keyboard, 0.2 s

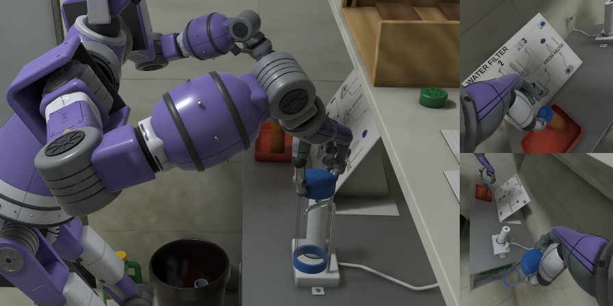R 137 535 861, 1 100 -1, 73 0 68, 51, tips 16 14 124, 23 80 125, 7 80 125, -11 43 56. L 133 728 1559, 0 100 1, -93 0 35, 40, tips 15 -19 124, 24 -74 126, 7 -74 125, -10 -40 66. Base. Camera 890, 0 49 87, 100 0 0

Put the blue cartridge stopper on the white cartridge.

R> x15 L> f13 x5 thumb 1 -1 -1 index 0 -2 0 middle 0 -2 0
